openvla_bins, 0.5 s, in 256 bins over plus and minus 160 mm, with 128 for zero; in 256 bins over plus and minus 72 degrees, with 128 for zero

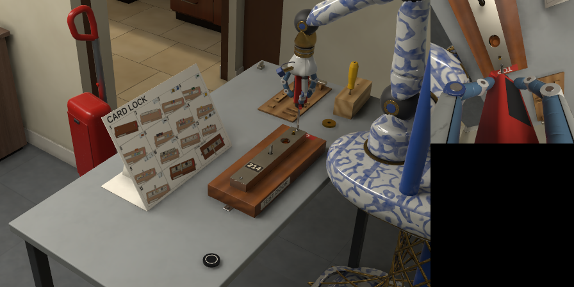R 265 -148 1896, 0 81 58, -11 -58 81, 38, tips 0 -22 145, 21 18 145, -29 11 146. Base. Camera 1151, 0 -83 -56

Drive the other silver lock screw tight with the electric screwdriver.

128 129 129 128 128 128 42 128 128 128 128 128 128 128 128 128 128 128 128
